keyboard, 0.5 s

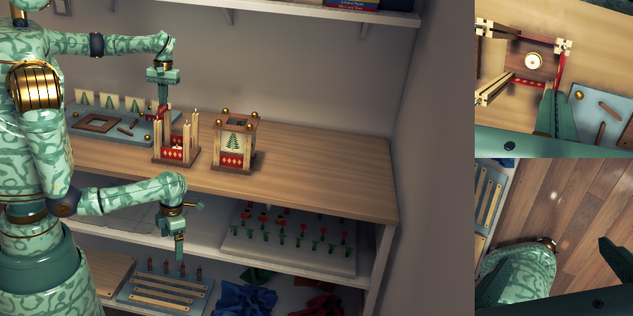R -145 904 1128, 0 100 0, 46 0 -89, 110. L -233 629 1595, -1 100 -7, -98 1 20, 1. Base. Camera 1625, 3 47 88, 100 -6 0

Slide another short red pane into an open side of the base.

L> f10 w3 x1
